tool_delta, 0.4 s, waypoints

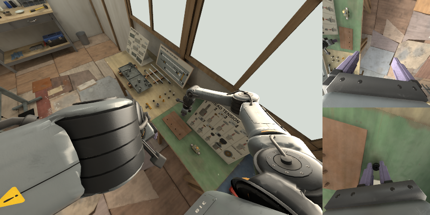R 201 848 436, 0 100 0, 47 0 88, 21. L -70 389 79, 0 100 0, -80 0 -60, 94. Base. Camera 879, 0 86 51, 100 0 0

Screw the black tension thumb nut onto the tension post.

R497457439501500488496 L500500500 B500500500
